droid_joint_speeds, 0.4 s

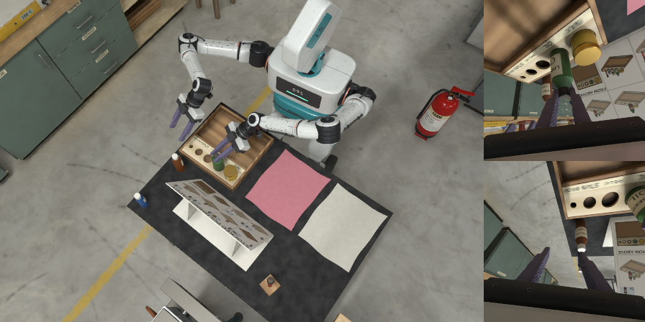R joints 100 70 -80 120 -114 94 -110, 511 -376 202, 56 -26 -79, 42 91 0, 68. L joints 119 -4 -113 97 -118 45 -93, 510 -190 152, 62 -45 -65, 59 81 0, 25. Torso joints 271. Base. Camera 1022 340 1698, -32 -25 -91, -52 85 -5

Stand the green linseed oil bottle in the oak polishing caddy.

[0.00, 0.00, 0.00, 0.00, 0.00, 0.00, 0.00, 0.47, 0.01, 0.01, 0.00, 0.01, 0.01, 0.00, 0.00, 0.69, 0.000, 0.000, 0.000, 0.000]
